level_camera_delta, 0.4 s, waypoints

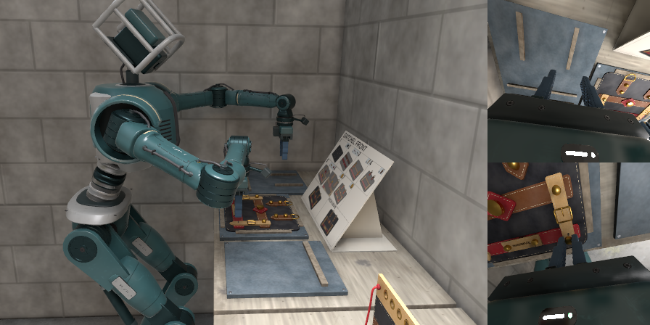R -9 490 1184, 0 100 0, 6 0 -100, 13. L 165 410 1588, 0 100 -1, 6 -1 -100, 48. Base. Camera 539, 0 27 96, 100 -2 0

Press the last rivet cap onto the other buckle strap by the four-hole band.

R500508500500500500494 L500500500500500500500 B500500500
